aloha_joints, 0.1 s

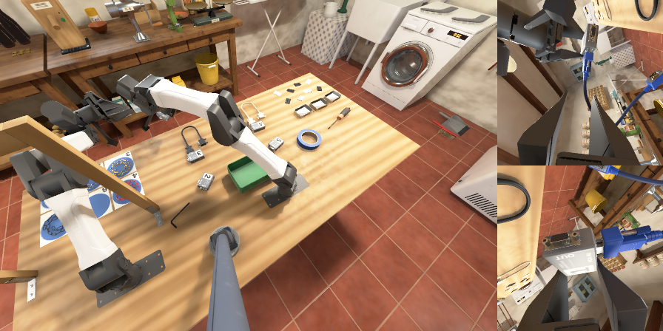R joints 39 52 37 60 147 86, 582 -32 159, 75 -48 -46, 66 59 47, 44. L joints 0 58 63 -57 10 77, 603 120 183, 15 -99 7, 62 3 -79, 38. Camera -100 -34 630, 46 -26 -85, -49 -87 0
[0.008, 1.020, 1.104, -0.994, 0.173, 1.345, 0.51, 0.680, 0.907, 0.639, 1.047, 2.568, 1.496, 0.59]

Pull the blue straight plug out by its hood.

[0.029, 1.080, 1.094, -1.200, 0.200, 1.506, 0.51, 0.680, 0.907, 0.639, 1.047, 2.568, 1.496, 0.53]
